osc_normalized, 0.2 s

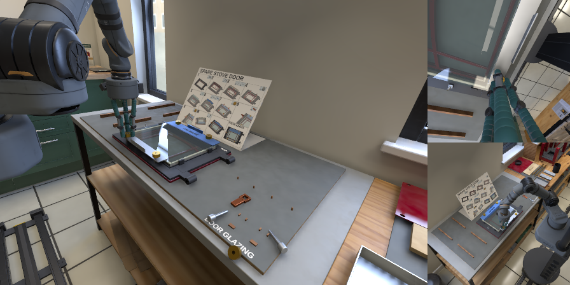R 433 199 62, 0 1 -100, -45 -90 0, 23. Base. Camera 123 -526 385, 67 61 -43, 69 -72 7

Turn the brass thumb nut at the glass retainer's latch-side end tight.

[0.000, -0.002, -0.001, 0.000, 0.000, -0.667, 0.79, 0.000, 0.000, 0.000]
